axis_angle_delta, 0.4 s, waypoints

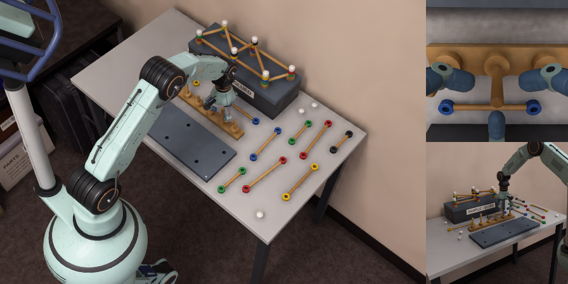R 580 55 84, 1 0 -100, 46 89 0, 46, tips 0 -31 132, 27 15 133, -27 15 133. Base. Camera -245 -716 1576, 39 39 -83, 70 -71 -1

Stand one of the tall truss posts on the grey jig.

position: 0.0 0.0 -6.0; rotation: -0.02 -1.00 -0.04 0.1; gripper: 4.6; thumb: 0.0 0.0 0.0; index: -0.1 0.1 0.0; middle: 0.1 0.1 0.0
